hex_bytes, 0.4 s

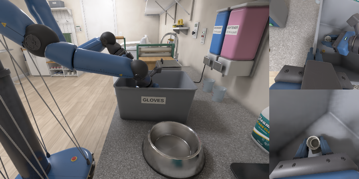R 87 318 567, 35 82 46, 79 0 -61, 39. L 4 220 656, 60 79 -12, -13 -5 -99, 8. Camera 352, -1 42 91, 100 2 0

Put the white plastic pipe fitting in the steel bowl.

8378017B67FD8027E8B16800800800800800800FFF
